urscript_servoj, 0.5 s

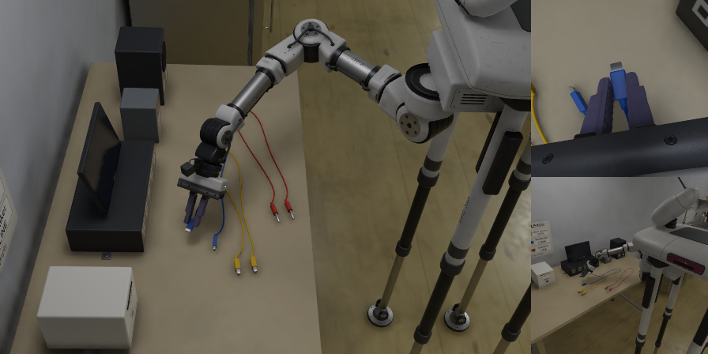R joints 50 96 -106 104 -74 36 -22, 791 124 62, 26 57 -78, 92 -40 1, 15. Torso joints 667. Base. Camera 689 1177 1304, -5 -70 -72, -100 2 4
servoj([0.8808, 1.6829, -1.8430, 1.8192, -1.2858, 0.6303, -0.3913])
rq_move(221)
set_torso([0.667])
set_base([0.000, 0.000, 0.0000])

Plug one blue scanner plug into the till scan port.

servoj([0.8967, 1.8811, -1.9344, 1.9745, -1.8625, 0.5263, 0.6837])
rq_move(255)
